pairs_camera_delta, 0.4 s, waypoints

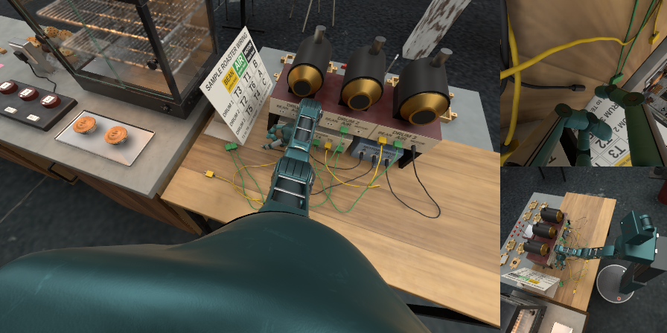R 84 -96 861, -66 20 73, -70 -51 -49, 42, tips 0 29 107, 25 14 153, -26 15 153. Base. Head 19 60. Camera 741, 0 -50 -87

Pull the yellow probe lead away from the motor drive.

position x=+0 y=+14 z=+24 rotation rx=+0.5 ry=-0.7 rz=+0.7 grip=+1 thumb thumb_x=+0 thumb_y=+0 thumb_z=+0 index index_x=+0 index_y=+0 index_z=+0 middle middle_x=+0 middle_y=+0 middle_z=-1
